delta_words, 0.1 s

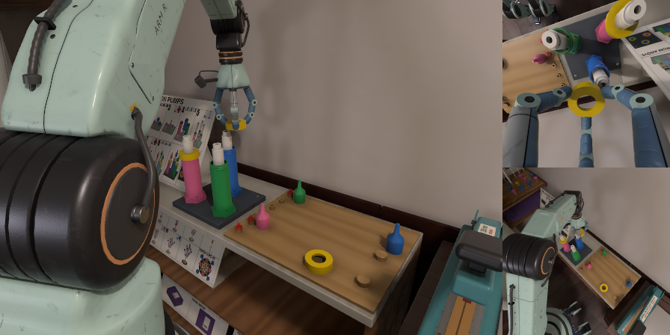R -53 209 804, 0 100 0, -5 0 100, 49, tips 0 -32 146, 28 17 146, -28 16 145. Base. Camera 448, -2 40 92, 100 5 0

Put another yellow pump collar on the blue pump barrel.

R left 25 up 1 away 14 ccw 5 close 15t500521492i475484488m525486488 B500500500
